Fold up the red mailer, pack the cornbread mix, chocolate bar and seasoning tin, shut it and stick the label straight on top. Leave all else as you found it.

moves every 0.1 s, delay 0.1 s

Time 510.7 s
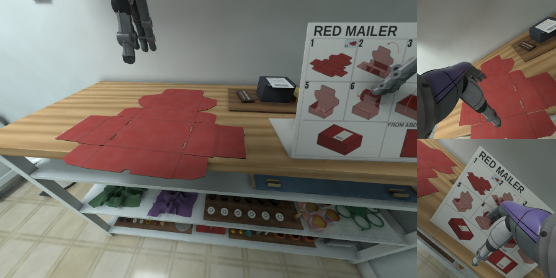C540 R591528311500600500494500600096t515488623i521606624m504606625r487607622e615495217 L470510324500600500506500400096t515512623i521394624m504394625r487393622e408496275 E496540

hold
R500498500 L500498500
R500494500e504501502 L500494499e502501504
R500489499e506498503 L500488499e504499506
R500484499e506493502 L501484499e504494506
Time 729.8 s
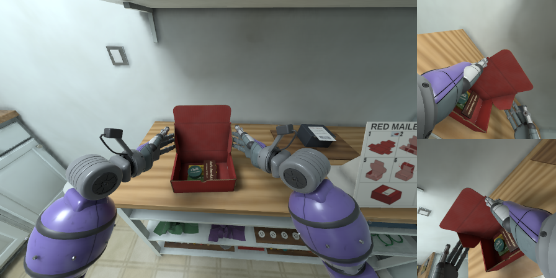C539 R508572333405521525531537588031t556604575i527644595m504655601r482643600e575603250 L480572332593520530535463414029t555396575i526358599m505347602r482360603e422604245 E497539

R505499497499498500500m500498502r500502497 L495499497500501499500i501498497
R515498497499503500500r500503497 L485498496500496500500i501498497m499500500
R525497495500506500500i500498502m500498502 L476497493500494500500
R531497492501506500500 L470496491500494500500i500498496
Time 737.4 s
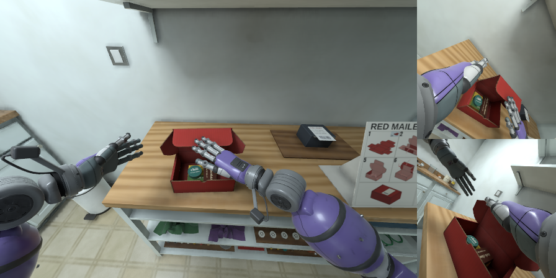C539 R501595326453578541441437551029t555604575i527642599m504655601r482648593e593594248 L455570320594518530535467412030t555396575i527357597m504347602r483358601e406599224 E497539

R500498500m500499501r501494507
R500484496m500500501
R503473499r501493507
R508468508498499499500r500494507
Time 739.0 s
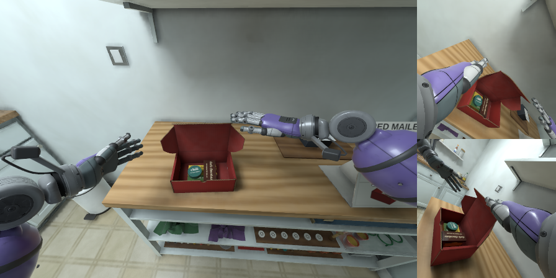C539 R535573338461588526427453549030t555604575i527644596m505653602r482645598e612566257 L455570320594518530535467412030t555396575i527357597m504347602r483358601e406599224 E497539

hold
Lt504502501i500501502r500498497
Lt519519511i498509510m500507506r500498498
Lt522547529i497518517m500518514r501505504
Lt501576543i495527521m500534520r503520514
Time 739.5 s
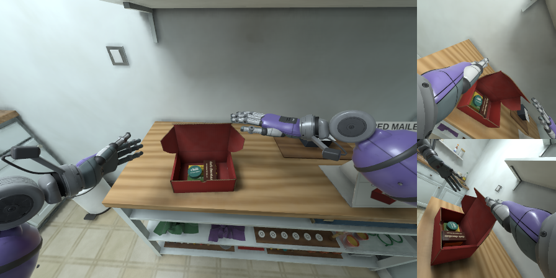C539 R535574338461588526427453549030t555604575i527644596m505653602r482645598e612566257 L455570320594518530535467412032t560400577i526358599m504348603r483358602e406599224 E497539

Lt458591540i496527517m500533516r504528518
Lt441574523i497521511m500526510r503521513
Lt452544506m500516504r502518508
Lt475520497i500505502
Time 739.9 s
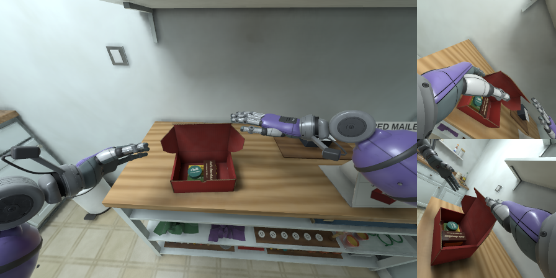C539 R535574338461588526427453549030t555604575i527644596m505653602r482645598e612566257 L455570320594518530535467412090t540492626i521389622m504385624r486383618e406599224 E497539

Lr501507502
hold
hold
hold
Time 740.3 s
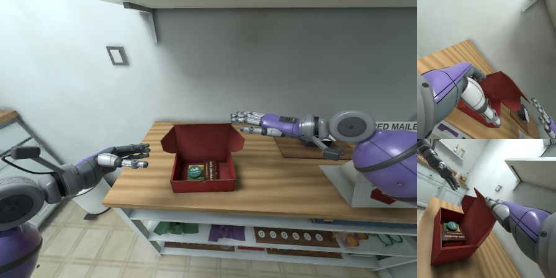C539 R535574338461588526427453549030t555604575i527644596m505653602r482645598e612566257 L455570320594518530535467412096t515512623i521394624m504393625r488393622e406599224 E497539

Rt502499500i500498502
Rt518484510i498491510m500495505r501499502
Rt522455528i496478520m500485513r502490509
Rt504426544i495469523m499469520r503481515
Rt462409542i496476516m499462517r504470520
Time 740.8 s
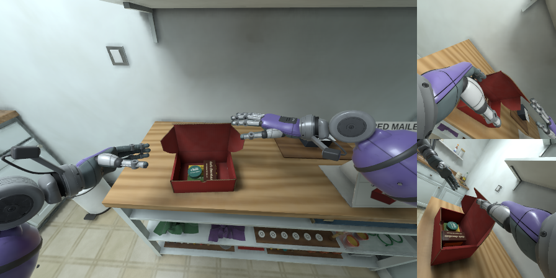C539 R535574338461588526427453549043t575579591i524630610m505644611r483639604e612566257 L455570320594518530535467412096t515512623i521394624m504393625r488393622e406599224 E497539

Rt441422524i498481510m500470510r504473514
Ri499491504m500482503r502480509
Rt475478497
Rt491492498r500497501
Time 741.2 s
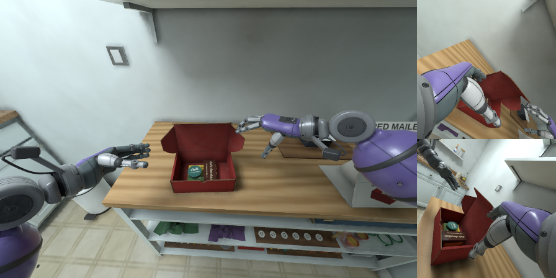C539 R535574338461588526427453549096t521492625i521607624m504608625r487608621e612566257 L455570320594518530535467412096t515512623i521394624m504393625r488393622e406599224 E497539

Rt496497499
hold
hold
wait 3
R504499504496500504500t500501500m500499500r500498500 L496502507505505502500t500499501i500501501m500502500r500501500
